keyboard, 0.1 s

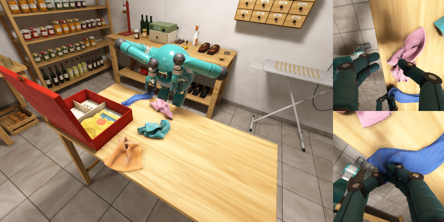R -101 671 1057, -14 99 -4, -96 -15 -24, 0, tips 0 -9 146, 12 2 147, -12 3 147. L 90 575 909, 0 100 1, -65 1 -76, 35, tips 0 27 145, 12 -25 147, -12 -26 147. Base. Camera 714, 3 63 78, 100 -5 0

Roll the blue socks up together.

R> a1 r1 l1 L> x1
